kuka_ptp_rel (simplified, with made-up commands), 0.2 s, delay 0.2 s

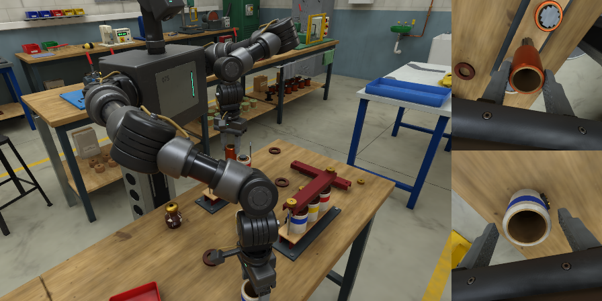R joints 97 31 -127 69 -61 18 79, 618 -369 68, 0 0 -100, -78 63 0, 80. L joints 111 -1 -100 128 -69 10 -50, 333 17 191, 0 0 -100, -100 -1 0, 42. Torso joints 759. Base. Camera 793 -754 695, -46 74 -49, 86 51 -3

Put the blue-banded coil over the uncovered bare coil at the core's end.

R: PTP_REL {A1 -0.28, A2 -0.12, A3 -0.06, A4 -0.32, A5 0.19, A6 0.02, A7 -0.09}
R: GRIP(44.3)
L: PTP_REL {A1 -2.82, A2 -0.97, A3 -2.76, A4 -0.82, A5 0.48, A6 -3.62, A7 -0.67}
L: GRIP(29.1)
SET_torso({t1 2.0})
